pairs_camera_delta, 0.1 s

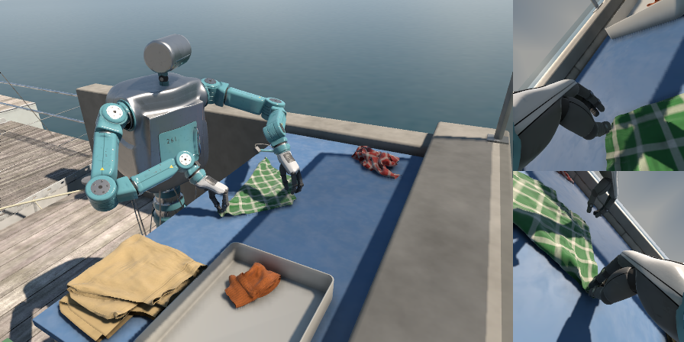R -129 138 1334, 13 90 42, 94 2 -33, 0, tips 15 40 124, 22 51 126, 3 47 124. L 126 66 1366, 5 90 43, -60 -32 74, 23, tips 16 -29 124, 21 -67 125, 4 -67 125. Base. Camera 752, -3 -89 -46

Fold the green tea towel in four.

R: position x=+0 y=+0 z=+0 thumb thumb_x=+6 thumb_y=+35 thumb_z=-19 index index_x=-4 index_y=-27 index_z=-14 middle middle_x=+2 middle_y=-9 middle_z=-6 | L: position x=-7 y=+8 z=+4 rotation rx=+0.2 ry=+7.1 rz=+3.6 grip=+3 thumb thumb_x=+0 thumb_y=+3 thumb_z=+1 index index_x=+0 index_y=-1 index_z=+0 middle middle_x=+0 middle_y=+0 middle_z=+1
